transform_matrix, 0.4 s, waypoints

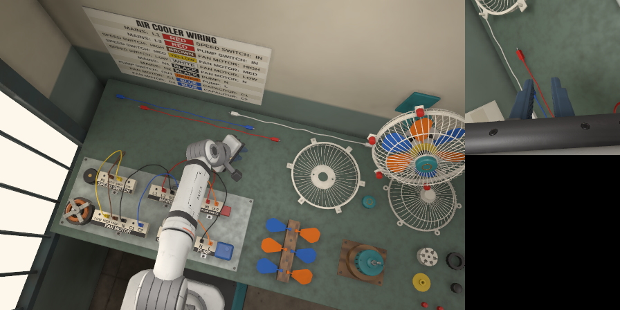R 606 -69 146, 36 -41 -84, -76 39 -51, 22. Base. Camera 294 -116 1255, 26 6 -96, 24 -97 0
matrix: -0.539 -0.764 0.355 0.606 -0.825 0.393 -0.407 -0.069 0.172 -0.512 -0.841 0.146; gripper: 0.022
base: 0.000 0.000 0.000

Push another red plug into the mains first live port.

matrix: -0.301 -0.925 0.231 0.665 -0.782 0.101 -0.615 -0.092 0.546 -0.365 -0.754 0.113
